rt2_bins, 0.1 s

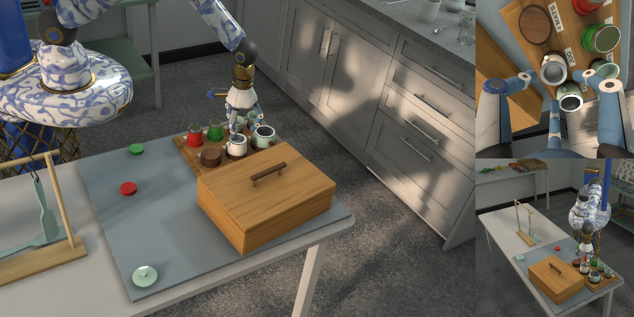R 567 156 139, 0 0 -100, 0 100 0, 64, tips 0 -40 147, 35 20 147, -35 20 147. Base. Camera 997 -916 979, -28 71 -64, 91 42 6

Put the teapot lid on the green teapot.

0 128 121 133 128 128 128 153 128 132 128 123 126 128 132 125 128 128 128 128
